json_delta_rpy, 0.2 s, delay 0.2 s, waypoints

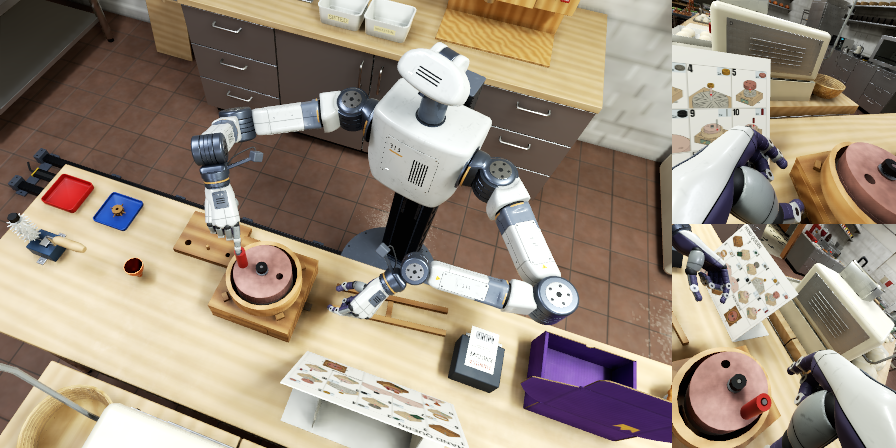R 570 -257 1140, 3 3 -100, 68 73 4, 71, tips 15 -12 123, 15 105 124, 6 44 74, -10 40 66, -22 39 59. L 537 33 1037, 14 -75 -65, -98 -18 0, 25, tips 15 -19 124, 15 -74 125, 6 -43 74, -10 -41 66, -21 -39 60. Base. Camera 937 243 2134, -46 -26 -85, -55 83 4

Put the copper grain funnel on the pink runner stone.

{"right": {"position": {"x": 15.8, "y": -28.7, "z": -19.7}, "rotation": {"roll": 6.0, "pitch": -0.1, "yaw": -10.0}, "grip": 0.54, "thumb": {"thumb_x": -0.2, "thumb_y": 14.0, "thumb_z": 1.8}, "index": {"index_x": 0.0, "index_y": -11.0, "index_z": 2.0}, "middle": {"middle_x": 0.0, "middle_y": 0.0, "middle_z": -0.1}, "ring": {"ring_x": 0.0, "ring_y": 0.1, "ring_z": 0.1}, "little": {"little_x": 0.3, "little_y": 0.1, "little_z": -1.2}}, "left": {"position": {"x": -0.4, "y": -0.1, "z": 0.1}, "thumb": {"thumb_x": -0.5, "thumb_y": 0.8, "thumb_z": 0.0}, "index": {"index_x": 0.0, "index_y": 0.1, "index_z": 0.0}, "middle": {"middle_x": 0.1, "middle_y": -0.3, "middle_z": -0.4}, "ring": {"ring_x": 0.0, "ring_y": -0.2, "ring_z": -0.1}, "little": {"little_x": -0.2, "little_y": 0.0, "little_z": -0.3}}, "base": {"forward": -0.1, "left": 0.2, "turn_left": 0.0}}
